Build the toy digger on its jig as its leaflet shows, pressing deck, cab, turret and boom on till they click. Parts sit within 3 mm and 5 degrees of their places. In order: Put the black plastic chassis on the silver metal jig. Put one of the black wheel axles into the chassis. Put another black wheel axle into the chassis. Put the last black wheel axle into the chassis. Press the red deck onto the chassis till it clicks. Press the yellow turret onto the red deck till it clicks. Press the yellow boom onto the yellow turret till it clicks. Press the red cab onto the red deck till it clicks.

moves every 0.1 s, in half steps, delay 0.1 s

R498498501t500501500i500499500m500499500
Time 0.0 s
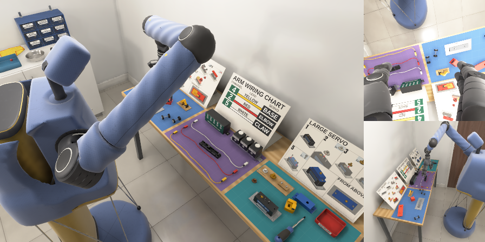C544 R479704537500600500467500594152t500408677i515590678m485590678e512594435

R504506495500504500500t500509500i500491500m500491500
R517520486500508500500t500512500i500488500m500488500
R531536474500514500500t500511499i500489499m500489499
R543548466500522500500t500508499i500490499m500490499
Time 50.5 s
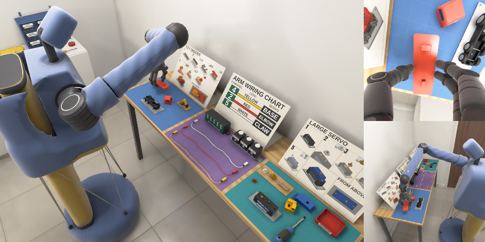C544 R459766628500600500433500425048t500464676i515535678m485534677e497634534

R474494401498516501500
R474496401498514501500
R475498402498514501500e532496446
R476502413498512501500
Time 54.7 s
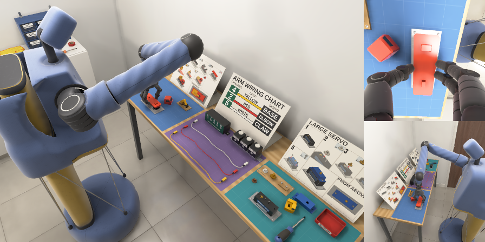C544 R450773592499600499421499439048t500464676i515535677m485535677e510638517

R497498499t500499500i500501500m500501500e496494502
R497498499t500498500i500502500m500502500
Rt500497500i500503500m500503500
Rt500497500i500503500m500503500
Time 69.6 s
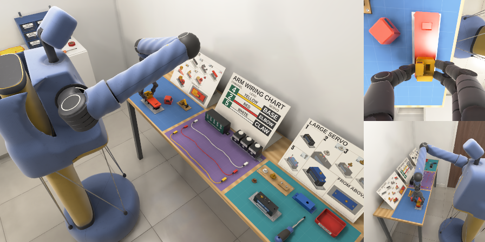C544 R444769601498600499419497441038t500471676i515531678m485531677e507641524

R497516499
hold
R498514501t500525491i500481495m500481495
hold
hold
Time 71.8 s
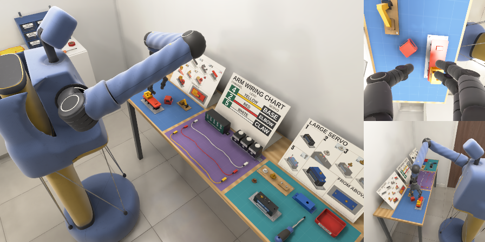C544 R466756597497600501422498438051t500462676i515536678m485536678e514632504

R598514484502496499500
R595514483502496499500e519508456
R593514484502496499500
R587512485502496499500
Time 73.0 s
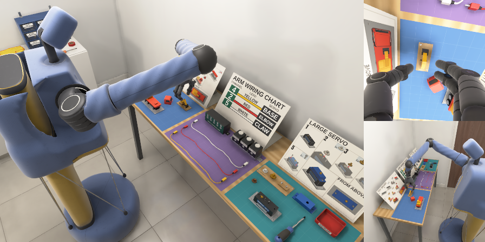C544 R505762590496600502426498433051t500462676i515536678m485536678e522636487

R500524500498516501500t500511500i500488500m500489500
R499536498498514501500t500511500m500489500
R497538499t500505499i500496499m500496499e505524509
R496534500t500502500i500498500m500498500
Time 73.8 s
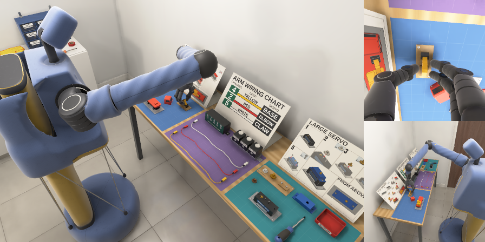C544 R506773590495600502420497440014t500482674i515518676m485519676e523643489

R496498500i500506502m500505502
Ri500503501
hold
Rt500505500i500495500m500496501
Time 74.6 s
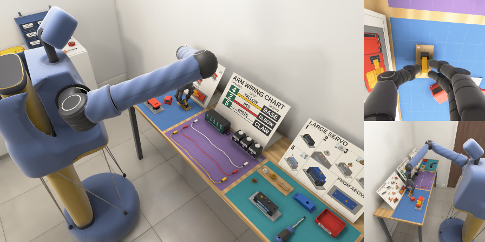C544 R506773590495600502420497440014t500481677i515518678m485518678e523643489

Rt500505500i500495500m500495500
Rt500501500i500494500m500494500
Rt500505497i500496498m500496498
Rt500515493i500489495m500489495
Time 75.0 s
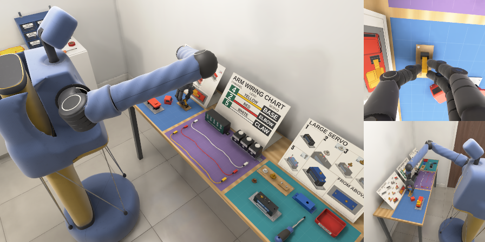C544 R506773590495600502420497440009t500483677i515514679m485514679e523643489

Rt500524488i500484492m500484492
Rt500525488i500482492m500482492
hold
hold
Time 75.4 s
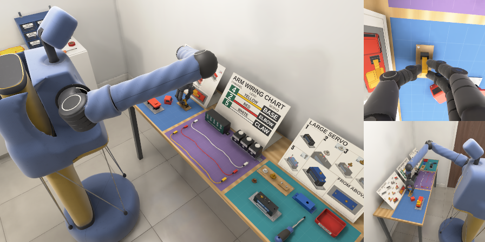C544 R506773590495600502420497440006t500485676i515514678m485514678e523643489

R498482501i500482492
R494468501
R476458502
R454458502499500498500
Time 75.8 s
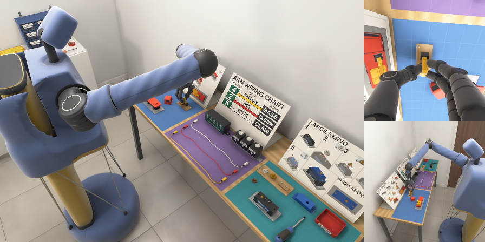C544 R504768590495600502420498440006t500485676i515514678m485514678e523640488

R428458505
R406458507497500499500e483474527
R400458508e477470537
R398458509497502499500
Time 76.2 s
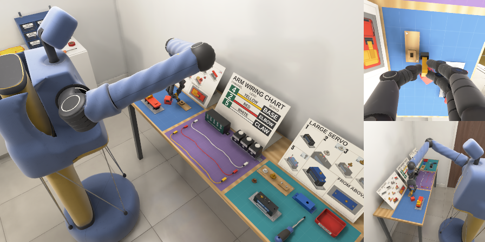C544 R486759591497600501420498440006t500486676i515514678m485514678e519634493

R397458508497502499500
R397458508497500499500
R396466506497500499500
R395474507e470482550
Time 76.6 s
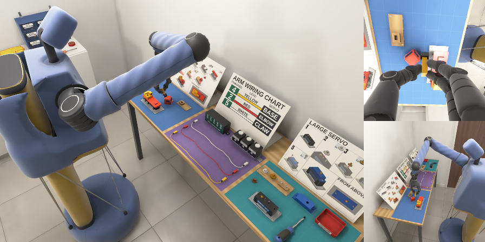C544 R464751592498600500420499441006t500486676i515514678m485514678e513628503

R408494506497500499500e476496552
R426514506e481512549
R454530504
R479534502498500501500
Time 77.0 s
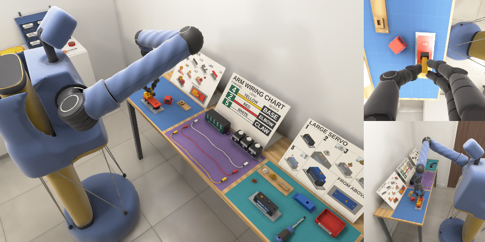C544 R448753593499600499420499441006t500486676i515514678m485514678e509629513

R491522500
hold
R497498499501500502500
hold
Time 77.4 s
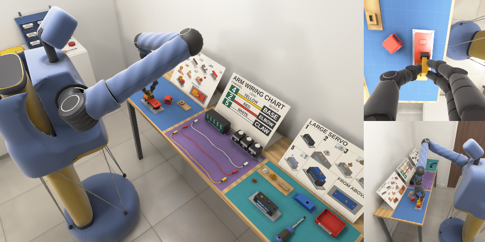C544 R447756593498600498420498441006t500486676i515514678m485514678e509631514

R498498501
hold
R496500502
R496504500498498501500
R496506500
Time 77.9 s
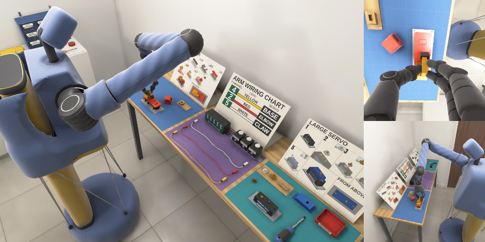C544 R447757593498600498420497440006t500486676i515514678m485514678e509632514

R497506499
R498506501
R498506501
R497506499
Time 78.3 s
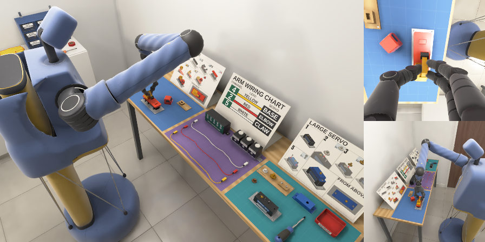C544 R447758593497600498420496440006t500486676i515514678m485514678e509633515

R497506499
hold
hold
R496508502
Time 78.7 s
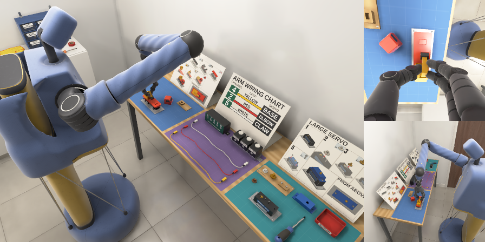C544 R447759593497600498420497440006t500486676i515514678m485514677e510634514

R496512502
R496516500
R496518500
R496520502
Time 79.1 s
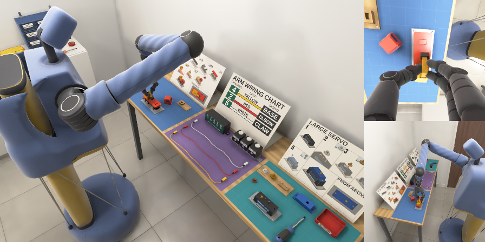C544 R447759593497600498420497440005t500486676i515514678m485514677e510634514

R495522503
R495522503
hold
hold
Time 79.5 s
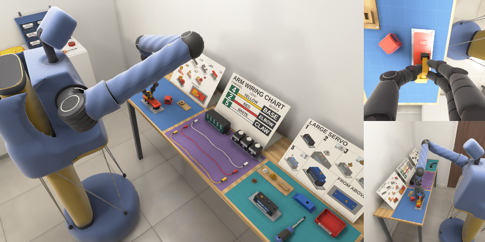C544 R448760593497600498420497440005t500486675i515514678m485514677e510635514

R493524504
R493526504
hold
hold
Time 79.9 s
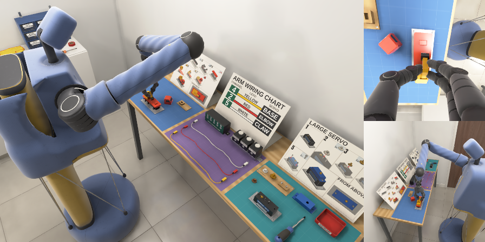C544 R448760593497600498420497440005t500487675i515515678m485515677e510635514

hold
R491526505
R491528505
R491528505
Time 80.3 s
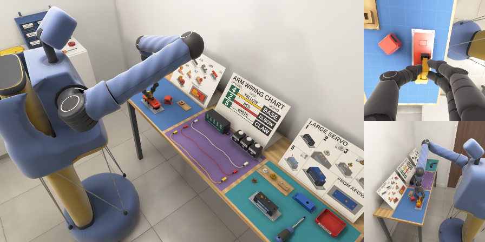C544 R448760593497600498420497440005t500487675i515515678m485515677e510635514

hold
hold
hold
R495508503
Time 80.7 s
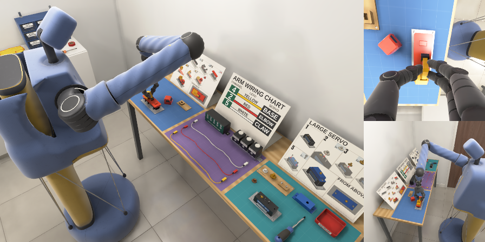C544 R448761593497600498420496440005t500487675i515515678m485515677e510635515

R496492502499500498500
R494490506491500491500e469472535
R489490508482500483500e432442575
R485490510475498479500e405426594
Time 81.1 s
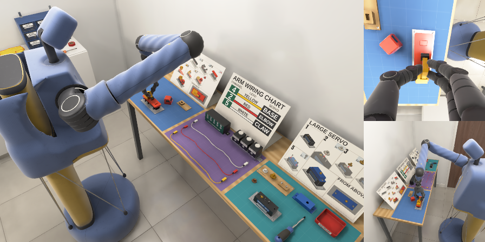C544 R448760594500600494420497440006t500487675i515515678m485515678e503629522

R487492509478498480500e400430588
R493496504486500487500e437460552
Re476488519
hold
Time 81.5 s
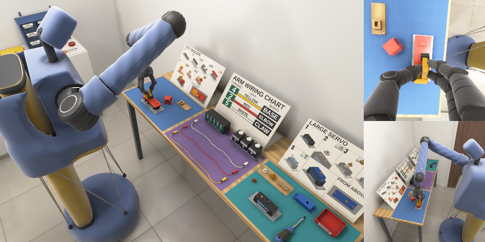C544 R446758595512597481420498440006t500487675i515515678m485515678e489619534

R500498500
hold
R496500502502500504500
R498502501502500508500
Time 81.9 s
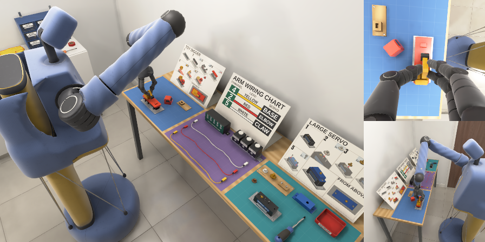C544 R446758595511598481420498440006t500487675i515515678m485515678e490619533

R499502498502500508500
R497502499
R498502501
R496502502
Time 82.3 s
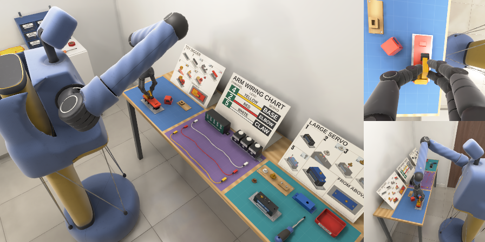C544 R446759595507598482420495440006t500487675i515515678m485515678e492621531

R496502502
R498504501
R497504499m500480491
R497504499
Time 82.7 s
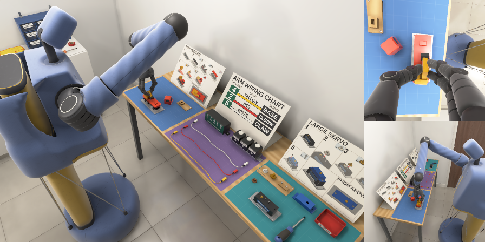C544 R446760595507598482420495440006t500487675i515515678m485515678e493622531

hold
R498502501
hold
R498498501
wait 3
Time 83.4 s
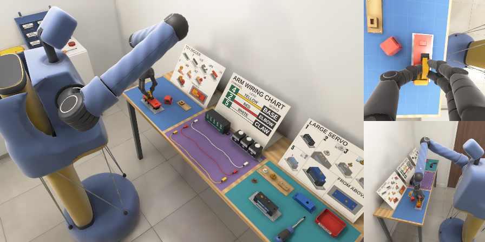C544 R446760595507598482420495440006t500487675i515515678m485515678e493622531

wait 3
R496498500
hold
R496500500
R497502499
R497504499
R497506499
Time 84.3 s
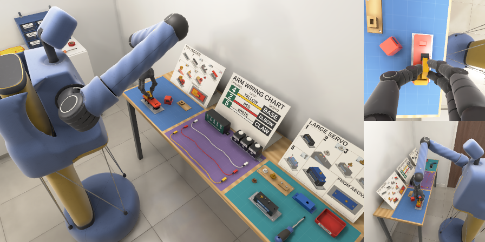C544 R446761595507598483420495440006t500487675i515515678m485515678e493622531

hold
R498498501
hold
hold
hold
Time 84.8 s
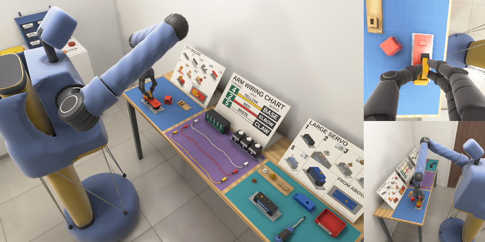C544 R446760595507598482420495440006t500487675i515515678m485515678e493622531

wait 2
Rt500518492i500485494m500483493
R496500500t500507497i500494498m500493498
Rt500499500i500501500m500501500
Rt500498500i500502500m500502500
Rt500497500i500503500m500503500
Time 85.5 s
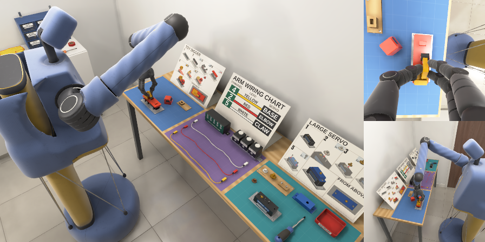C544 R446760594507598482420495440009t500485675i515517679m485517678e493622531

Rt500496500i500503500m500504500
Rt500493501i500504500m500504500
Rt500491502
Rt500491502
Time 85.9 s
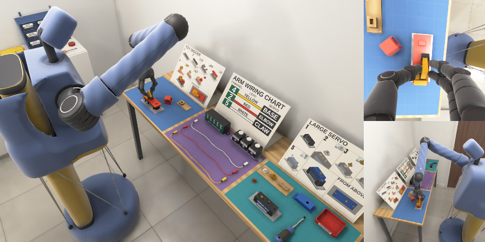C544 R446760594507598482420495440017t500481675i515521679m485521678e493622532

Rt500492502
R498500501t500493502
R499498498509500504500t500494502
R501496497516500509500t500495502
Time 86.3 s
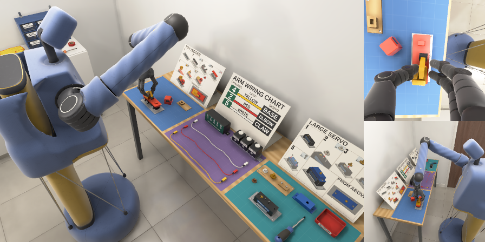C544 R446760594506599485420496440024t500476676i515522679m485521678e495622529

R503496494521500514500
R503496494521500514500t500498501
R500496496514500509500
R497498499t500503500
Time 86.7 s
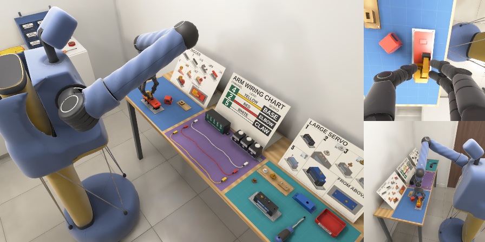C544 R447760593498600498420497440027t500472678i515522679m485521678e505625517

Rt500504499
Rt500504499
hold
hold
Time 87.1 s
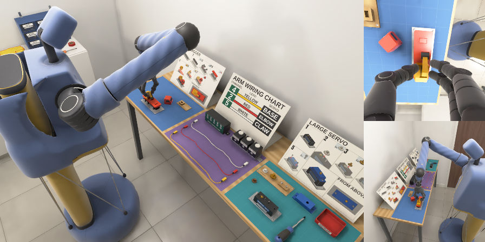C544 R447760594498600498420497440023t500476677i515522679m485521678e505626516

R499498498
R499498498
hold
hold
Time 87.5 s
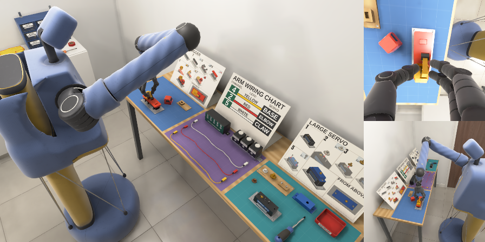C544 R447760593498600498420497440023t500476677i515522679m485521678e505626516

Rt500504500i500495500m500496500
R496500502t500506500i500494500m500494500
Rt500506500i500494500
R496498502t500506500i500494500m500494500
Rt500506500i500494500m500494500
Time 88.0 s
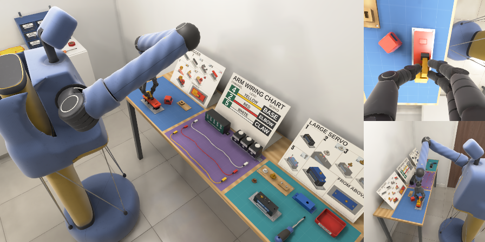C544 R447760594498600498420497440011t500483677i515516679m485516679e505626516

Rt500501499i500498499m500499499
Rt500510495i500492496m500493496
Rt500519490i500485493m500486493
Rt500525487i500481491m500481491
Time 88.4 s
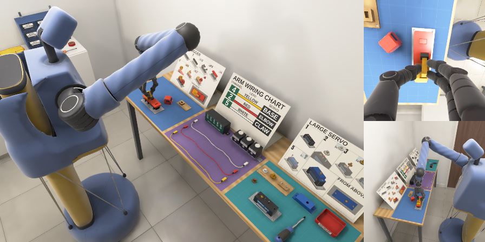C544 R447760594498600498420497440007t500485676i515514678m485514678e505626516

Rt500524488m500481492
R496498502
Rt500523489
R496496502
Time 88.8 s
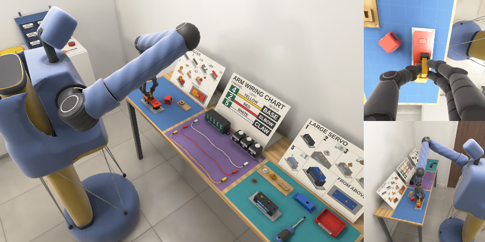C544 R447760594498600498420497440006t500486676i515514678m485514677e505626516

hold
R496498502
hold
R496500502
R496504502
R498508501
